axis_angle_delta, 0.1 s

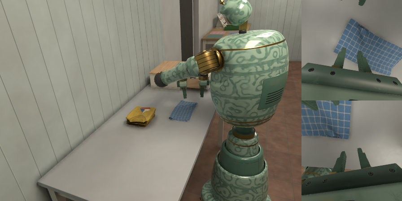R 405 -24 851, 4 5 -100, 80 -60 0, 33. L 457 87 856, -8 -7 -99, -79 62 2, 32. Base. Camera -762 970 1558, 81 -40 -43, -48 -87 -9

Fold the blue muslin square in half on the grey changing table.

right position: 1.3 2.4 -0.8; rotation: 0.18 0.19 -0.97 7.8
left position: 2.6 -0.4 -0.9; rotation: -0.17 0.25 -0.95 8.4
base: 0.0 0.0 0.0
